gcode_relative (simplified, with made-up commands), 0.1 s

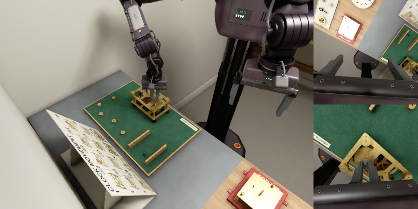R 340 -320 121, 0 0 -100, 35 -94 0, 13. L 540 62 407, 0 0 -100, 0 -100 0, 110. Base. Camera 999 -26 811, -64 -28 -71, -38 92 -2

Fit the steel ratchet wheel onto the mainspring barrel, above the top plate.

T1 G91 G1 X0.1 Y-0.4 Z-2.2 A0.0 B0.0 C0.0 S0.0
